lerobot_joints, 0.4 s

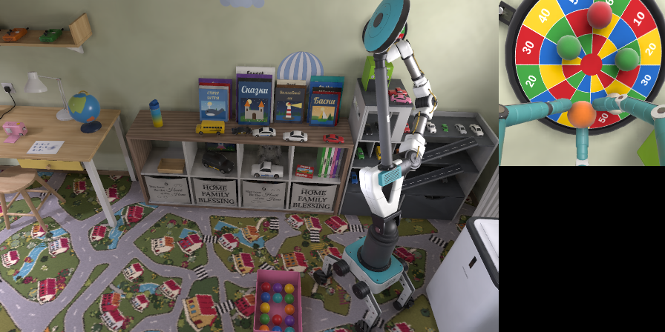R joints 153 54 -72 78 -142 85 35, 772 -512 1355, 82 -56 -11, -9 6 -99, 29, tips 0 -20 198, 18 11 198, -18 11 199. Torso joints 91. Base. Camera -675 1244 2213, 65 -37 -66, -51 -86 0
{"j1.pos": 153.1, "j2.pos": 54.2, "j3.pos": -71.8, "j4.pos": 78.4, "j5.pos": -141.8, "j6.pos": 84.6, "j7.pos": 35.5, "grip.pos": 16, "thumb_x.pos": 0.0, "thumb_y.pos": -20.5, "thumb_z.pos": 198.4, "index_x.pos": 18.1, "index_y.pos": 10.5, "index_z.pos": 198.0, "middle_x.pos": -18.0, "middle_y.pos": 10.8, "middle_z.pos": 198.7, "t1.pos": 90.9, "forward.pos": 0.0, "left.pos": 0.0, "turn_left.pos": 0.0}

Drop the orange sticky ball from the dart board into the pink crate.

{"j1.pos": 156.5, "j2.pos": 54.8, "j3.pos": -70.1, "j4.pos": 87.0, "j5.pos": -140.2, "j6.pos": 94.6, "j7.pos": 37.2, "grip.pos": 7, "thumb_x.pos": 0.0, "thumb_y.pos": -10.3, "thumb_z.pos": 195.4, "index_x.pos": 5.0, "index_y.pos": 3.4, "index_z.pos": 194.0, "middle_x.pos": -4.8, "middle_y.pos": 2.7, "middle_z.pos": 193.6, "t1.pos": 91.0, "forward.pos": 0.0, "left.pos": -0.1, "turn_left.pos": 0.0}
